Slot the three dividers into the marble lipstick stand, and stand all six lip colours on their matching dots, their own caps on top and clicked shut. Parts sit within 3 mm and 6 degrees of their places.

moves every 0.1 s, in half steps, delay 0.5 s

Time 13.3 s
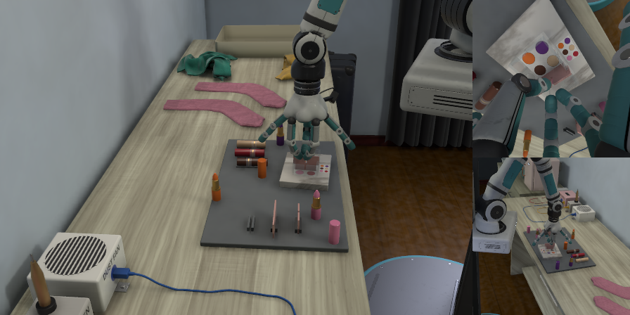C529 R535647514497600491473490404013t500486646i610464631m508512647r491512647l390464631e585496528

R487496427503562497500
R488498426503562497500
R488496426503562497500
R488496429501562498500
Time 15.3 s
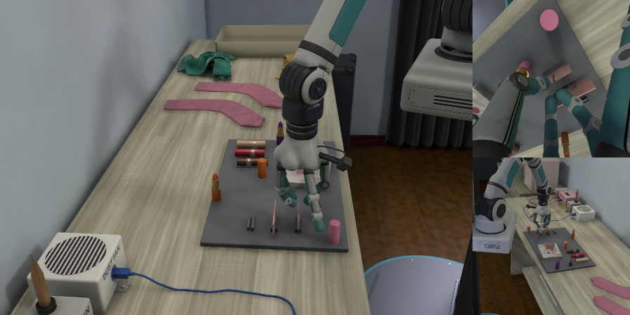C529 R527648465500600501401500511016t500484646i613463629m509513646r490513647l387463629e581507501

Rt500504500m497496500r503495500
R503498500t500504500m496496499r505494501
Rm495495502r505495501
Rt500502499m495495501r504497497
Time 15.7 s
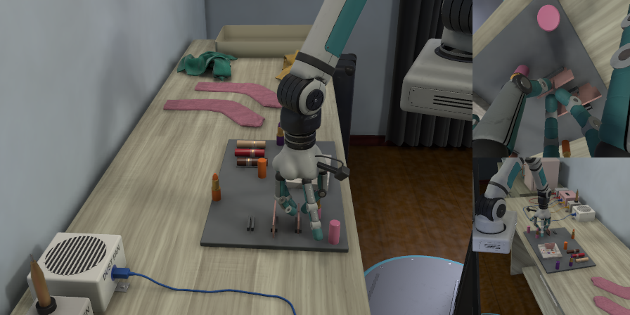C529 R526655465500600500401500511010t500487646i613463629m508511646r493510647l387463629e578511500

R502500501t500508495i498501502m494493494r507492492l502501502
Rt500514491i495502504m491489488r510488488l505502504
Rt500516489i493502506m490488486r512486487l507502506
Rt500516490i494502505m489487488r512486489l506502505
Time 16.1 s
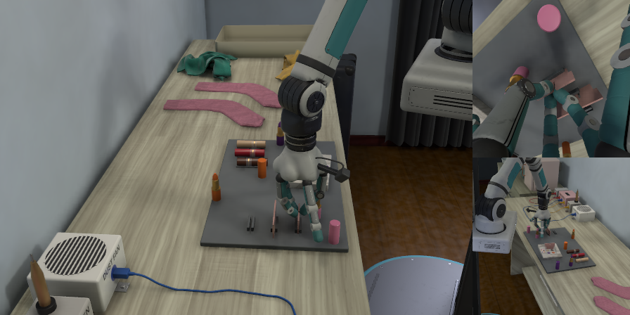C529 R526655465500600500401500511003t500491647i613463629m507508648r494507650l387463629e578511500

R502490501t500515491i494502505r512485490l506502505
R502472504t500514491i494502505l506502505
R504456511500494500500i494502504m489487490r512484490l506502504
R509448528500480500500
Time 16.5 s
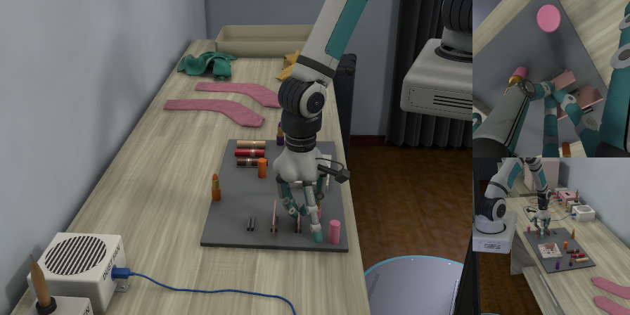C529 R526655465500600500401500511001t500492646i609465633m506506648r494506648l391465633e578511500

R512448546497468500500
R515460564496454502500i495502503r512484488l505502503
R515474577496446502500i494502503l506502503
R516484579497442503500
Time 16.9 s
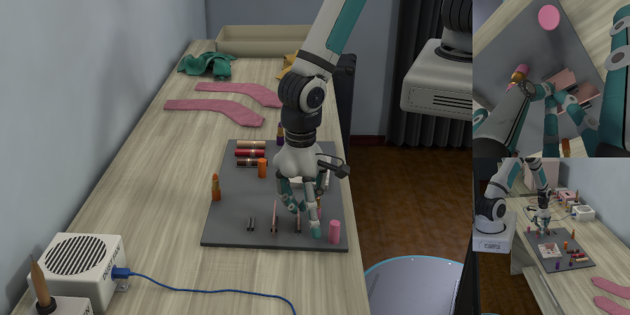C529 R526652465500600500401500511000t500493646i602467638m506506647r495506649l398467638e579510501

R517490581497440503500i495501502l504501502
R518492579497440503500t500514491i496501502l504501502
R517492581497442503500
R517490581499442504500
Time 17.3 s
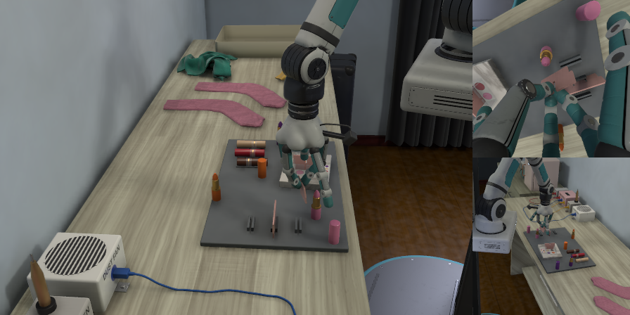C529 R528643476499600497401499483000t500493646i597469641m506506648r495506649l403469641e585502508

R517492581499442504500
R518492579498440506500
R517492578498442506500r512483487
R516496575498446506500
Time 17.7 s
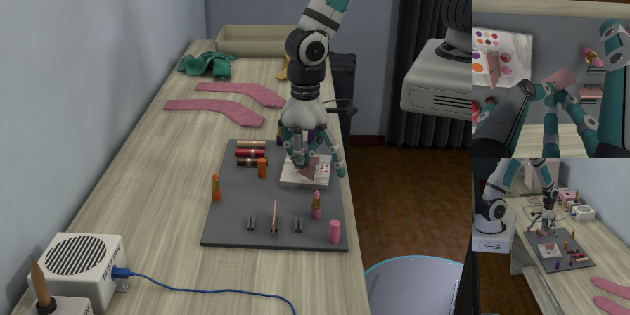C529 R531641493499600494418496444000t500493646i591470644m506506648r495506649l409470644e588496518

R515504564499452504500
R512516543500468503500
R506522521502482501500
R504514508
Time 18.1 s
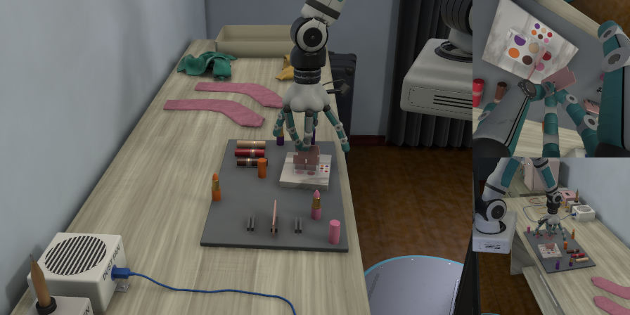C529 R534639510498600491449491414000t500493646i590471645m507506648r495506649l410471645e592493527

hold
hold
R503496500498500506500
R503496500496500512500
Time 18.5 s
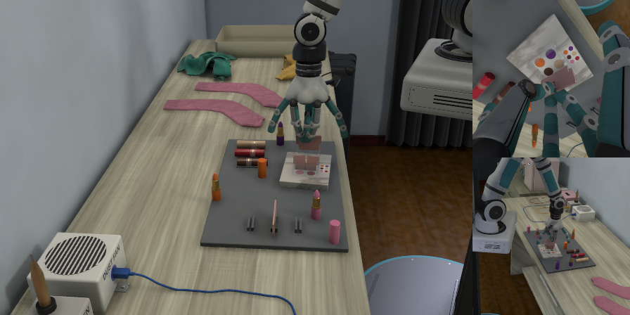C529 R537641521498599489476489404000t500493646i590471645m506506648r495506649l410471645e592492533

R502496501497498513500
R502496501497498510500
R503498500498500506500t500513492r512482487
hold
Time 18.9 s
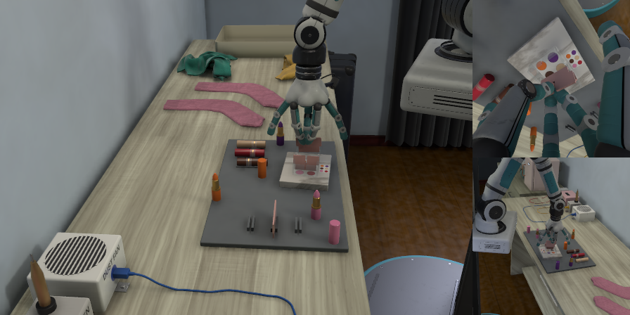C529 R537642522498599490478490403000t500493646i590471645m506506648r495506649l410471645e591493533

R502498501
hold
hold
hold
